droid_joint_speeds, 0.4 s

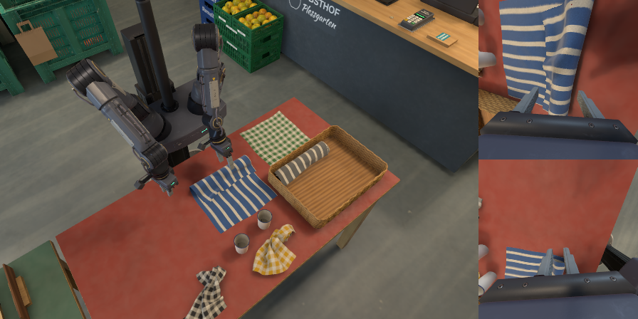R joints 3 19 -1 109 -25 53 87, 419 -267 171, 1 0 -100, -97 -25 0, 20. L joints -52 46 -23 123 -58 14 -1, 398 26 77, 35 0 -94, -94 1 -35, 78. Torso joints 533. Base. Camera 1085 -428 1216, -47 36 -80, 62 78 -1

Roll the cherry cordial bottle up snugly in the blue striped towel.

[0.00, 0.00, 0.00, 0.00, 0.00, 0.00, 0.00, 0.82, -0.66, 0.68, -0.79, 0.04, -0.06, -0.83, 0.50, 0.29, 0.000, 0.000, 0.000, 0.000]
